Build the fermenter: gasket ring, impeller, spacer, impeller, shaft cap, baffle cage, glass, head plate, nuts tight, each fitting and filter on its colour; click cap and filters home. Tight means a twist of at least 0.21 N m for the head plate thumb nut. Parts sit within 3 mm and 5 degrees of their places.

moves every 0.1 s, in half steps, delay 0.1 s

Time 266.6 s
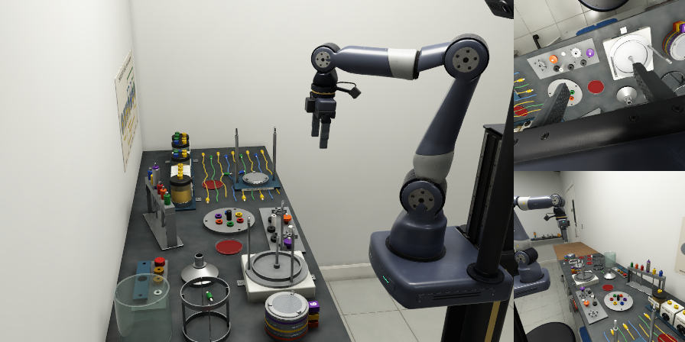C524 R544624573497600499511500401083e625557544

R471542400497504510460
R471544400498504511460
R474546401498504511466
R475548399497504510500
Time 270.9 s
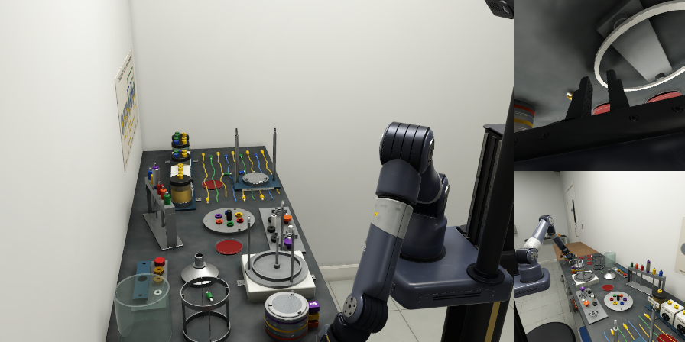C524 R526715447453588505490500401022e578593485

R501498502500500500495
hold
hold
R501498502500500500495
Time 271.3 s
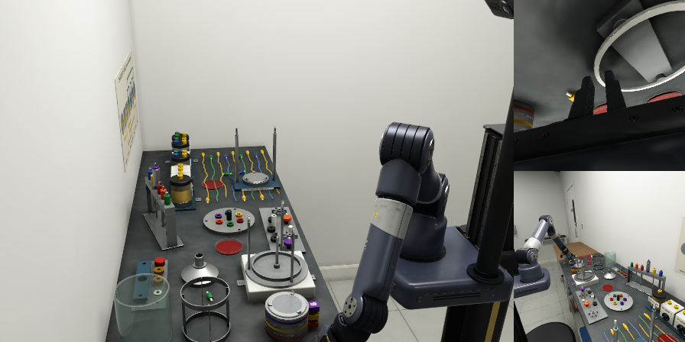C524 R526715447453588505490500401017e578593485

hold
R501498502500500500496
hold
R501498502500500500497
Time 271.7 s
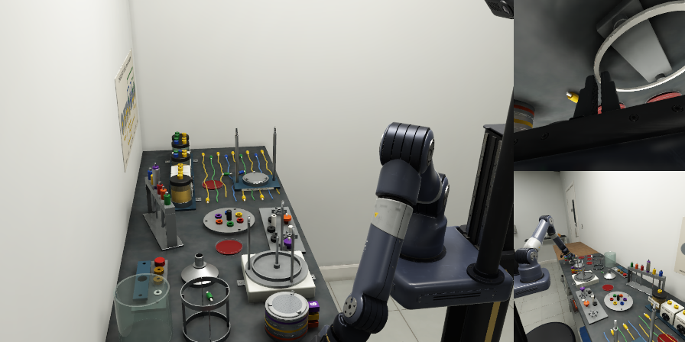C524 R526715447453588505490500401006e578593485

hold
hold
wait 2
R501486502498500501504
R501468502
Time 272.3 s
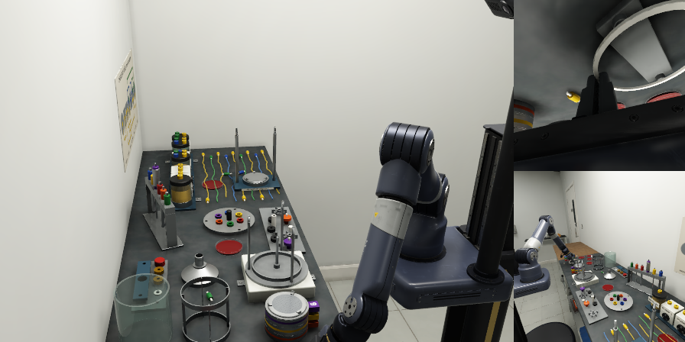C524 R526715447453588505490501401003e578593485

R501440504
R501418504500502500500
R501404508500504500500
R500402519501506502500
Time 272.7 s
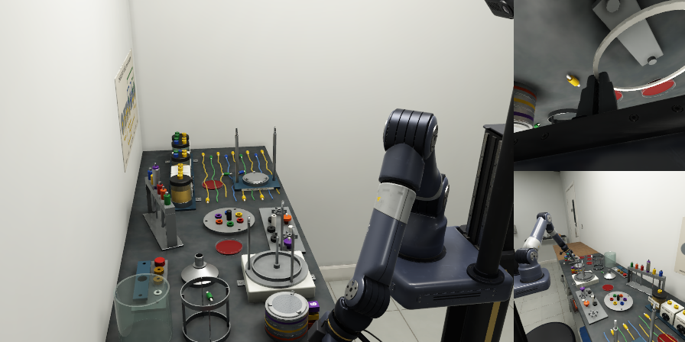C524 R526704447452588505489500401004e581585490

R500414549503512501500
R501430576502518499500
R500442591500520500500
R500450597500520500500
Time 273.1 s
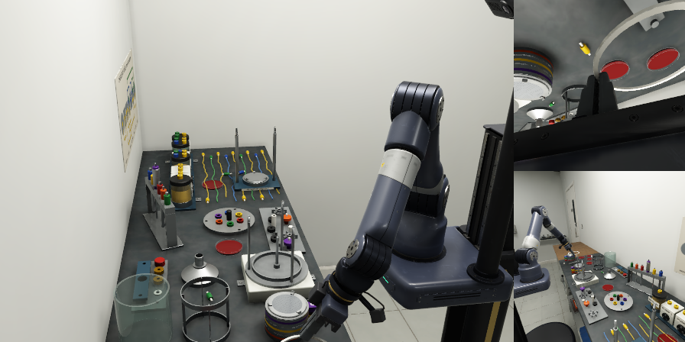C524 R526685456453588509481500402004e586574502

R499456600500520500500
R499458600500522500500
R500458602502522499500
R500460604502522499500
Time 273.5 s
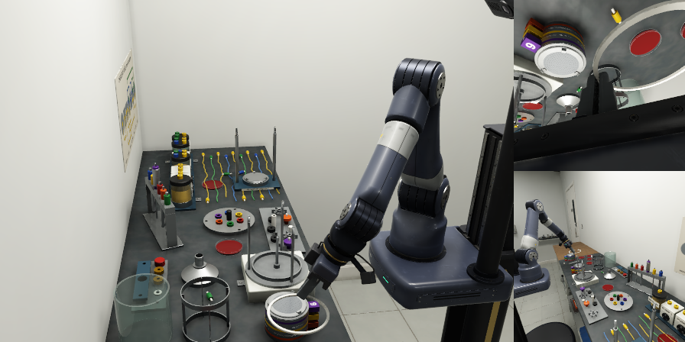C524 R526675477455588516467500406004e590565517

R500462604500520500500
R500464604500520500500
R500464604502520499500
R500466604502522499500
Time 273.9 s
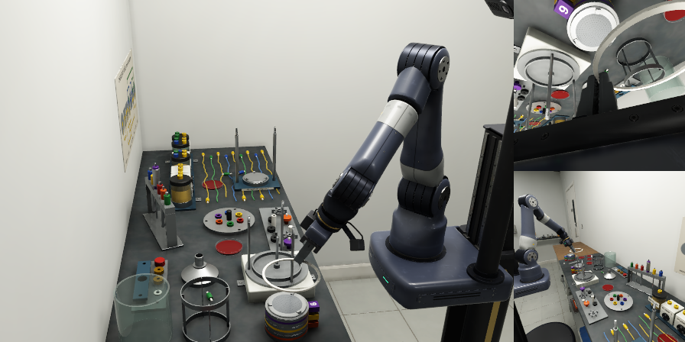C524 R526667499458588523453500412004e596559531

R501468606501522502500
R500470604501520502500
R500472604502520499500
R500474604502520499500
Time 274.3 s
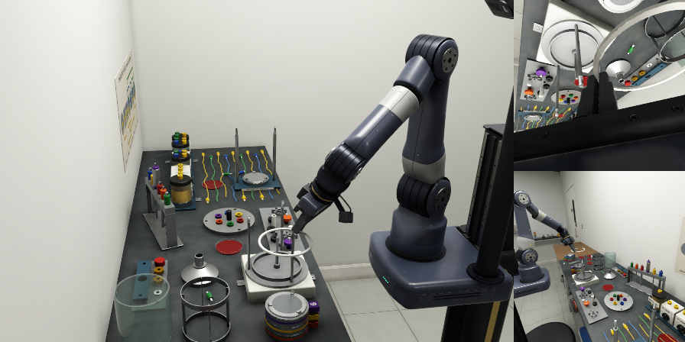C524 R526660521462588529439500420004e605557542

R499476606502520499500
R502480608503522501500
R501488606503522501500
R498498598500518500500
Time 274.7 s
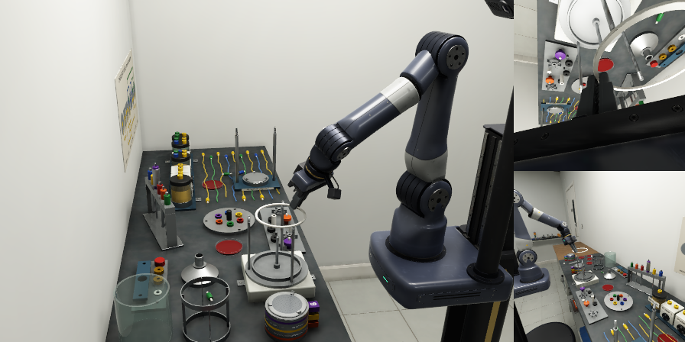C524 R527655544467588535428501431004e612556548

R498512573500514500500
R499520540502510499500
R500516517
hold
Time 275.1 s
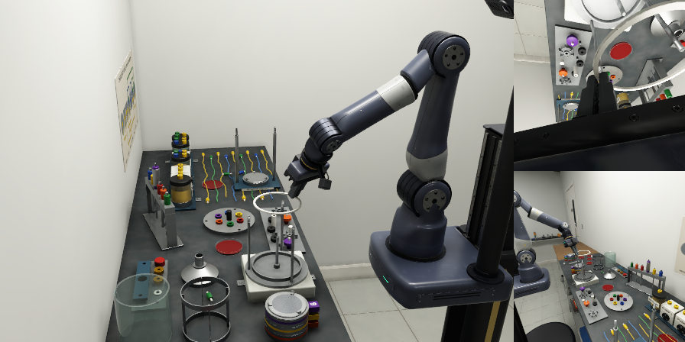C524 R527657560472588538421501439004e612556548

hold
hold
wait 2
R497500499
hold
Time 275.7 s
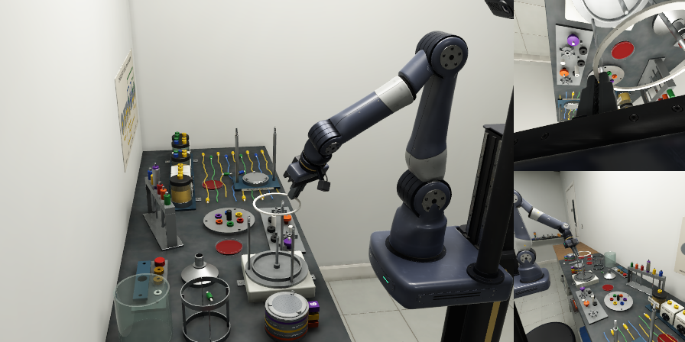C524 R527658560472588539420501440004e611556548

R500500500
hold
hold
R504510499
R507520495500502500500
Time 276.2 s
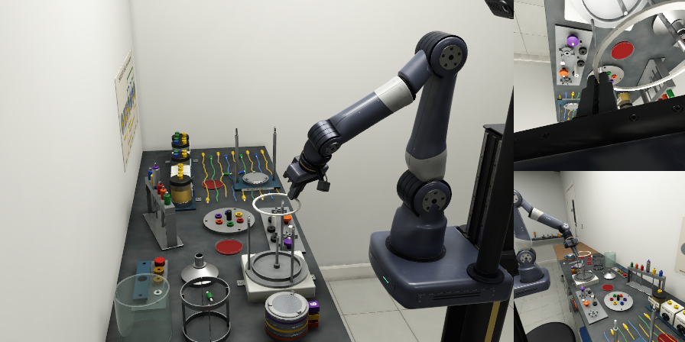C524 R527658560472588539420501440004e611556548

R507530495
R505542496498502501500
R502564499
R501586502
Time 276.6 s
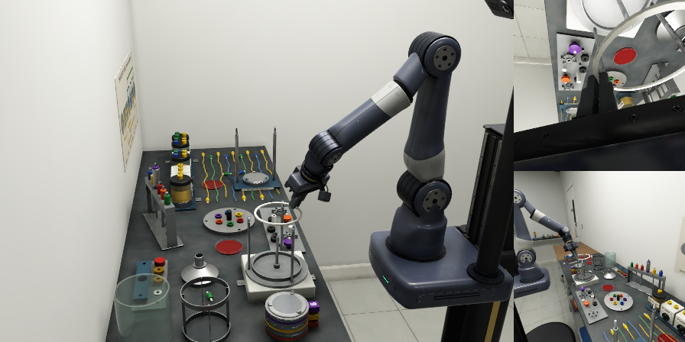C524 R528666559472588539419501441004e607556547

R500598500
R500602500
R500598500
R502594499
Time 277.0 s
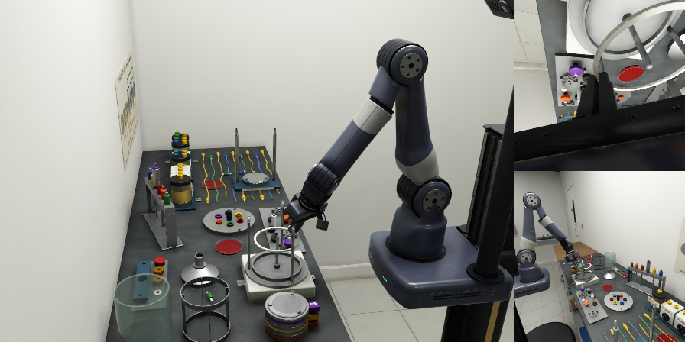C524 R528687559472588539419501441004e587560543

R502574499
R503546501
R503520501
R501506502
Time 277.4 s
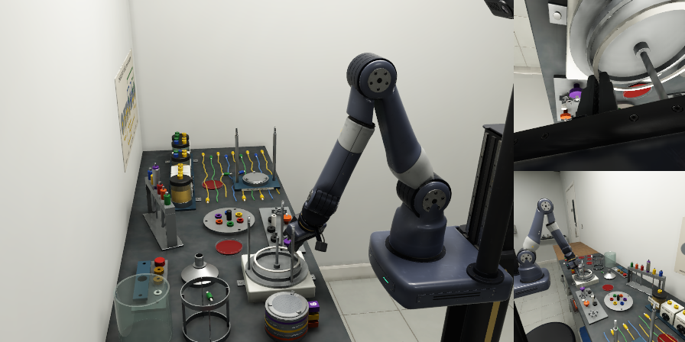C524 R528701559472588539419501441004e569568540

hold
hold
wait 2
R501506502503500497500
R501512502506500494500
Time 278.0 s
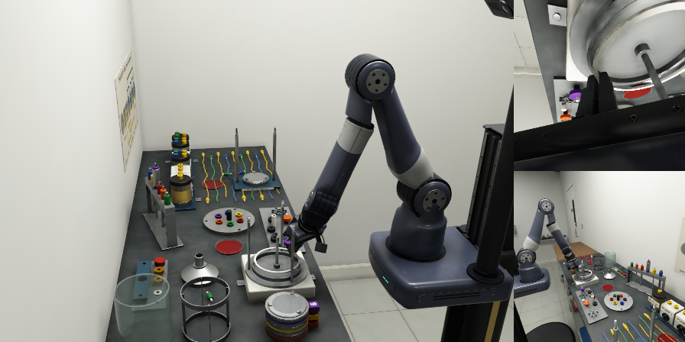C524 R528702559472588539419501441004e568569540

R500510500510500492500
R500506500510500492500
R500504500504500494500
R501500502501500497500
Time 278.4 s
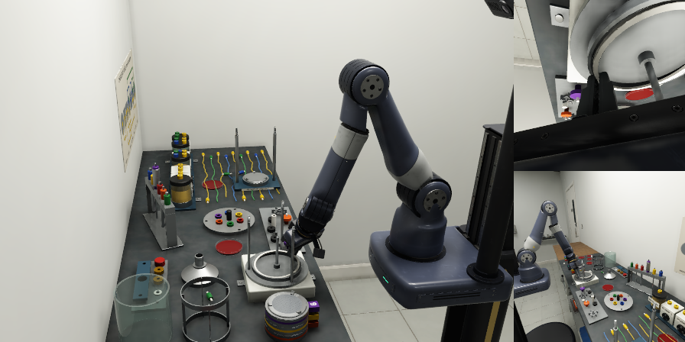C524 R528704559477587545420510441004e565571537

hold
hold
R502500499500500500511
hold
hold
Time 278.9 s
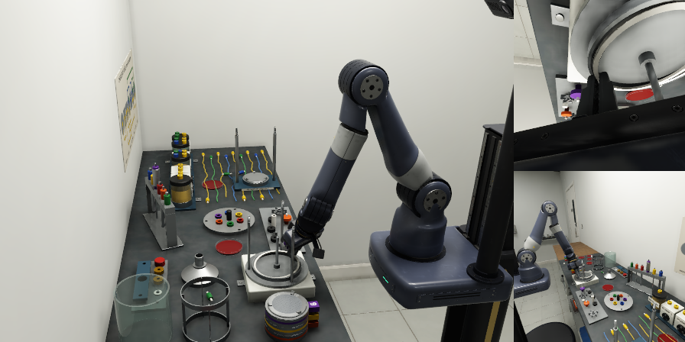C524 R528704559478587545420510441005e564571537

hold
hold
hold
hold
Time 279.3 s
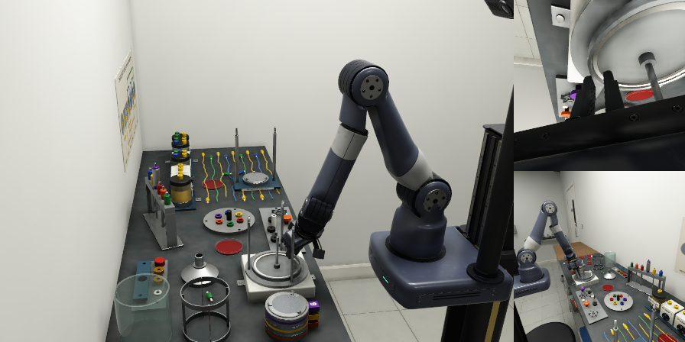C524 R528704559478587545420510441015e564571537

hold
hold
hold
R503480501
R503456501
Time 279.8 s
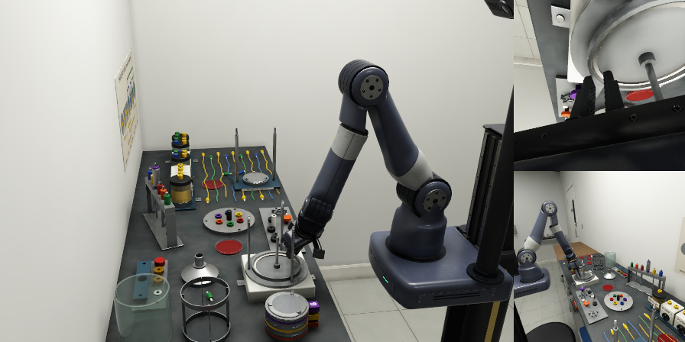C524 R528704559478587545420510441015e564571537

R503426503
R501402504500498500540
R501390502498494501540
R499388504497486499540
